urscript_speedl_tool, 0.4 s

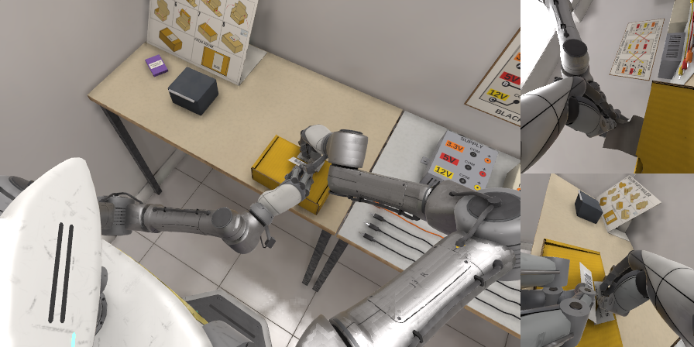R 123 864 530, 0 100 5, -39 -4 92, 11, tips 16 37 134, 24 64 136, 6 65 135, -11 65 131. L 96 820 458, 35 27 90, -70 71 6, 0, tips 18 -45 134, 26 -57 135, 7 -53 134, -11 -47 60. Base. Camera 1751, -2 88 48, 100 2 0

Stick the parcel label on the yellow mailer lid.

speedl(in_tool([0.000, 0.000, 0.000, 0.00, 0.00, 0.00]), a=5) # right
rq_move(220) # right
set_thumb([0.000, -0.003, -0.002]) # right
set_index([0.000, 0.000, 0.000]) # right
set_middle([0.000, 0.000, 0.000]) # right
set_ring([0.000, 0.000, 0.000]) # right
speedl(in_tool([0.000, 0.000, 0.000, 0.00, 0.00, 0.00]), a=5) # left
rq_move(210) # left
set_thumb([-0.006, 0.034, 0.000]) # left
set_index([0.000, -0.020, 0.001]) # left
set_middle([0.000, -0.027, 0.003]) # left
set_ring([0.000, 0.004, 0.018]) # left
set_base([0.000, 0.000, 0.000])
